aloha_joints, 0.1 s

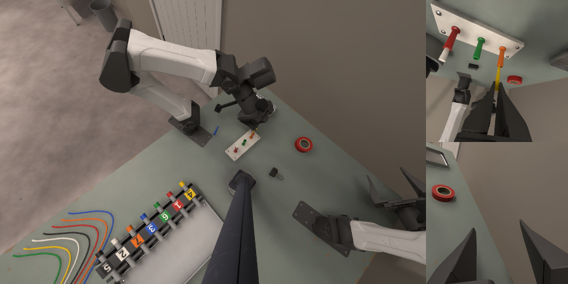R joints -57 -4 145 57 17 27, 273 -320 127, 75 60 -28, 60 -45 66, 75. L joints 49 -32 141 34 65 -28, 179 83 92, 4 -69 -72, 100 8 -2, 8. Camera -116 35 619, 28 23 -93, 62 -78 0
[0.847, -0.566, 2.468, 0.593, 1.129, -0.491, 0.10, -1.000, -0.062, 2.531, 1.002, 0.303, 0.469, 1.00]

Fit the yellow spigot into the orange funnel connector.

[0.847, -0.544, 2.468, 0.583, 1.126, -0.490, 0.00, -1.000, -0.062, 2.531, 1.002, 0.303, 0.469, 1.00]
